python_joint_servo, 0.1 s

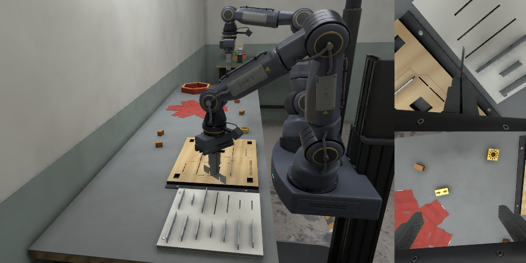R joints -14 1 -19 79 -20 97 -8, 373 -361 276, 0 0 -100, 0 100 0, 110. L joints 2 9 1 115 -24 58 -32, 374 267 64, 0 0 -100, 69 73 0, 1. Torso joints 457. Base. Camera 282 1065 512, 16 -91 -37, -99 -17 -3
right.servo_j([-0.242, 0.019, -0.337, 1.384, -0.346, 1.699, -0.146])
right.gripper.move(0.110)
left.servo_j([0.043, 0.162, 0.009, 2.004, -0.425, 1.004, -0.558])
left.gripper.move(0.001)
torso.move(0.457)
base.move(0.000, 0.000, 0.000)

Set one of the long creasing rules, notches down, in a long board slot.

left.servo_j([-0.006, 0.180, 0.012, 2.007, -0.423, 0.996, -0.329])
left.gripper.move(0.000)
